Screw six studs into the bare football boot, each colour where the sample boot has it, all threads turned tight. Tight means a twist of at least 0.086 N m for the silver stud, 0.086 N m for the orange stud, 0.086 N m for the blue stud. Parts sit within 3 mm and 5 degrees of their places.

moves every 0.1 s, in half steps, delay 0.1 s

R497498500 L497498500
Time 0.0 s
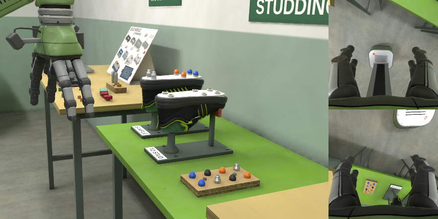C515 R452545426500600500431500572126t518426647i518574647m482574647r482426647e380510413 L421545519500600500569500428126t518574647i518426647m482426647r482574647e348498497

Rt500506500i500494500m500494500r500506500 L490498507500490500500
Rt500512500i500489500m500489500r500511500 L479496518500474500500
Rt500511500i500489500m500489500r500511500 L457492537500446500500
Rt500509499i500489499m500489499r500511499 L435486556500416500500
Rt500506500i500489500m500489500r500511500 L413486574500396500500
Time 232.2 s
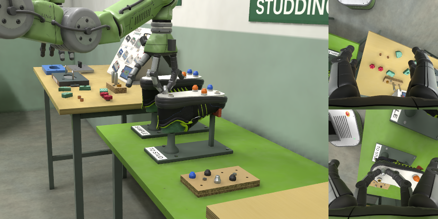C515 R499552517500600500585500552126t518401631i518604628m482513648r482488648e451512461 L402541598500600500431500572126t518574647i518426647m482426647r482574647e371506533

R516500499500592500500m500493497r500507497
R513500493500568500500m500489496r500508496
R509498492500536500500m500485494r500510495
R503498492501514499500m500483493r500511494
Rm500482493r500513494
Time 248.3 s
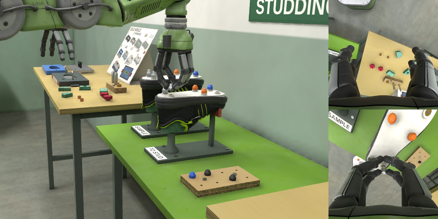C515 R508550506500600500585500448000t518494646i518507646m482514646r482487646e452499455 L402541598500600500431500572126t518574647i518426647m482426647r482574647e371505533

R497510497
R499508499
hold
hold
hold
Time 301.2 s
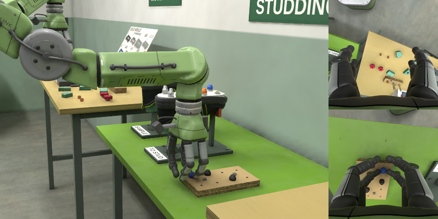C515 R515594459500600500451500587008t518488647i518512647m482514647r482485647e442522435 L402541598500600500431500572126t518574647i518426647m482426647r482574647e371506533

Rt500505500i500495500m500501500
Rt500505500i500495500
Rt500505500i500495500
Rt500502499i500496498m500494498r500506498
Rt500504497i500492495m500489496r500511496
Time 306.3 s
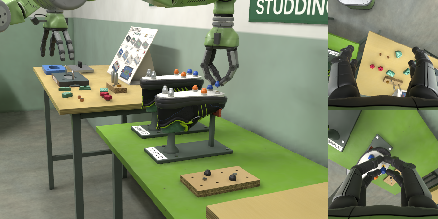C515 R542548521500600500590500457000t518493646i518507646m482514647r482486647e480483473 L402541598500600500431500572126t518574647i518426647m482426647r482574647e371506533

R500512497
R499512499
R497508497
R497506497
hold
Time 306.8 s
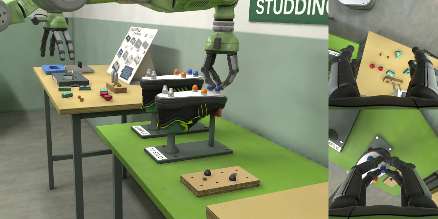C515 R542551520500600500590500456000t518493646i518507646m482512646r482487646e480485473 L402541598500600500431500572126t518574647i518426647m482426647r482574647e371505533

hold
hold
R501504496500524500500
R504504493500552500500
R506504489500586500500
R507504484500610500500
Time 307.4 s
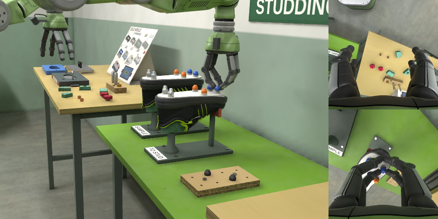C515 R543551520500600500577500437000t518493646i518507646m482512646r482487646e481486473 L402541598500600500431500572126t518574647i518426647m482426647r482574647e371505533

R507504482500622500500
R503504480500626500500
R499504479500626500500
R496504479500626500500
R492504480500624500500
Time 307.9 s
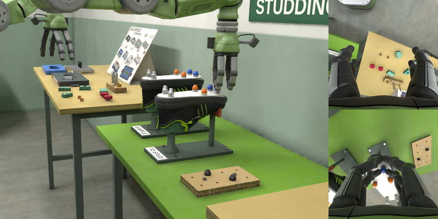C515 R544551516500600500482500402000t518493646i518507646m482513646r482487646e481493470 L402541598500600500431500572126t518574647i518426647m482426647r482574647e371505533

R487504482500624500500
R485504484500626500500
R482504487499622501500
R483504491499602501500
R487504493499574501500
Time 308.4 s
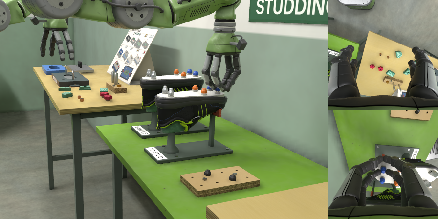C515 R541551513500600500405501469000t518493646i518507646m482512646r482487646e478500468 L402541598500600500431500572126t518574647i518426647m482426647r482574647e371505533

R492504494499542501500
hold
hold
hold
Rt500486501i500508500m500508500r500492500
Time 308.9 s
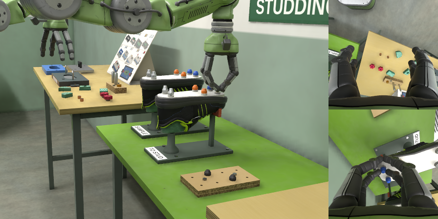C515 R540551512500600500400500494000t518493646i518506646m482512646r482487646e478501468 L402541598500600500431500572126t518574647i518426647m482426647r482574647e371505533

Rt500482503i500510502m500507499r500493499
Rt500475505i500516505
Rt500475503i500516504m500506500r500494500
Rt500474501i500516503m500502501r500498501
Rt500474498i500516502r500500501
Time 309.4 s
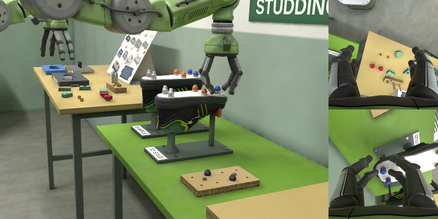C515 R540552512500600500400500494050t518459650i518525650m482521646r482479646e478501468 L402541598500600500431500572126t518574647i518426647m482426647r482574647e371505533

Rt500474496i500516501m500499501
Rt500475494i500517501
Rt500475492i500517500
Rt500481493i500517499
Rt500486494i500517497
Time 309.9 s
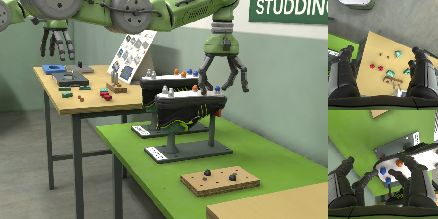C515 R540552512500600500400500494114t518421642i518550651m482520647r482480646e478501468 L402541598500600500431500572126t518574647i518426647m482426647r482574647e371505533

Rt500490496i500517497
R499498499501496499500t500491496i500521494
R501496499501478499500t500491496i500520493
R504492499500452500500t500491495i500520492
R510488501500422500500t500491494i500519490
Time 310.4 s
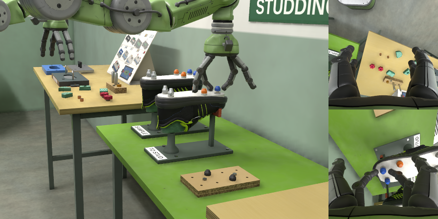C515 R540551512500600500402500478126t518405635i518578644m482520647r482480646e478501468 L402541598500600500431500572126t518574647i518426647m482426647r482574647e371505533

R513488504500398500500t500491493i500518490
R513492507500388500500i500514491
R510492513500386500500t500498497i500510493
R506494514501386499500t500501500i500508494e510480513 Le503498503
R503496514501384499500t500503501i500506496e507480510
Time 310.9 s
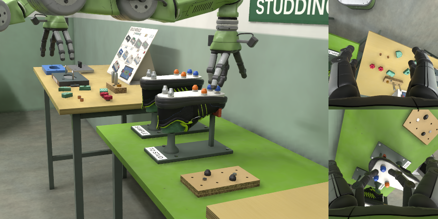C515 R544549515500600500462500408126t518397628i518599632m482520647r482480646e481493470 L402541598500600500431500572126t518574647i518426647m482426647r482574647e371505533

R500500514501384499500t500504502i500504497e506480511
R497498517500384500500t500503502i500502498e506476511
R493500516500386500500i500501499e504482513
R490502513500384500500
R487506510501384499500
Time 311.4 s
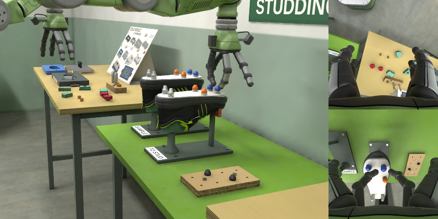C515 R543550519500600500560500420126t518401631i518604628m482520647r482480646e481488473 L402541598500600500431500572126t518574647i518426647m482426647r482574647e371505533

R484508507501388501500
R486508506501408501500
R489508503500432500500
R492506500501464499500
R496500499
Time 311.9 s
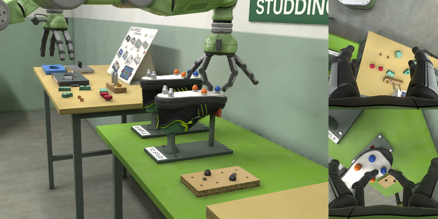C515 R541552521500600500598500478126t518401631i518604628m482520647r482480646e480488473 L402541598500600500431500572126t518574647i518426647m482426647r482574647e371505533

R497498497500498500500
hold
R499498499
hold
hold
